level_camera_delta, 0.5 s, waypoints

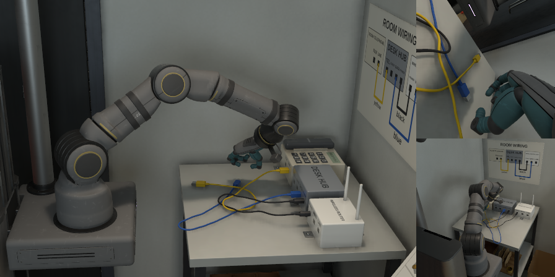R 116 715 1483, 9 92 38, -96 -2 28, 15, tips 14 20 90, 14 59 92, 5 36 62. Base. Camera 767, 1 39 92, 100 -2 0

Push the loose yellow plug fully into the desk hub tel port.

R446501490501431499501t500500500i500499500m500500500
